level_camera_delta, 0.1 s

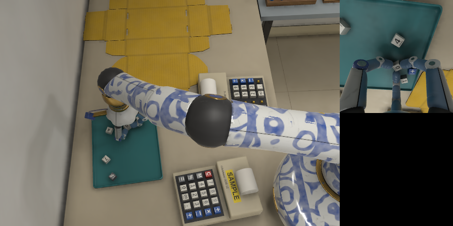R -172 965 473, -1 100 0, 30 0 95, 19, tips 0 -17 133, 16 9 133, -15 9 133. Base. Camera 974, -4 88 48, 100 4 0

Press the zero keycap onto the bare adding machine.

R500500500500500500496t500500499i495498500m500499500 B500500500
